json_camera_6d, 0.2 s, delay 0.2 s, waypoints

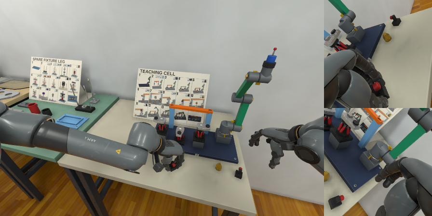R 358 159 523, 0 83 55, -10 -55 83, 78, tips 17 0 123, 28 94 125, 6 94 124, -13 40 66. L 41 222 564, 0 83 55, -86 28 -43, 17, tips 16 -29 123, 25 -62 125, 6 -63 125, -13 -41 58. Base. Head 17 33. Camera 553, 0 -84 -55
{"right": {"position": [0.358, 0.159, 0.523], "rotation": [-0.995, 0.053, -0.087, -0.102, -0.549, 0.829], "gripper": 0.078, "thumb": [0.017, 0.000, 0.123], "index": [0.028, 0.094, 0.125], "middle": [0.006, 0.094, 0.124], "ring": [-0.013, 0.040, 0.066]}, "left": {"position": [0.041, 0.222, 0.564], "rotation": [0.511, 0.472, -0.718, -0.859, 0.282, -0.426], "gripper": 0.017, "thumb": [0.016, -0.029, 0.123], "index": [0.025, -0.062, 0.125], "middle": [0.006, -0.063, 0.125], "ring": [-0.013, -0.041, 0.058]}, "base": [0.000, 0.000, 0.000], "head": [0.289, 0.580]}

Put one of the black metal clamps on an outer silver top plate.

{"right": {"position": [0.358, 0.160, 0.523], "rotation": [-0.995, 0.053, -0.087, -0.102, -0.549, 0.829], "gripper": 0.078, "thumb": [0.017, 0.000, 0.123], "index": [0.028, 0.093, 0.125], "middle": [0.006, 0.094, 0.124], "ring": [-0.013, 0.040, 0.066]}, "left": {"position": [0.031, 0.167, 0.581], "rotation": [0.661, 0.407, -0.630, -0.750, 0.360, -0.554], "gripper": 0.002, "thumb": [0.022, -0.065, 0.107], "index": [0.023, -0.041, 0.117], "middle": [0.006, -0.045, 0.116], "ring": [-0.013, -0.041, 0.057]}, "base": [0.000, 0.000, -0.001], "head": [0.287, 0.582]}
